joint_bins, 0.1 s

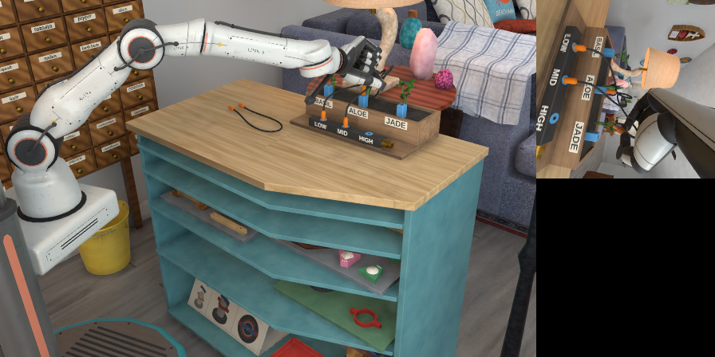R joints 55 47 58 -89 -41 35, 687 -688 190, 46 -73 -50, 88 46 14, 0, tips 23 52 154, 26 78 156, 9 65 88, -14 61 79, -32 59 72. Torso joints 466. Camera -820 -1060 738, 78 39 -48, 42 -91 -5

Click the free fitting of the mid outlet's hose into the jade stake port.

126 134 121 133 136 110 0 128 128 128 128 128 128 128 128 128 128 128 128 128 128 128 128
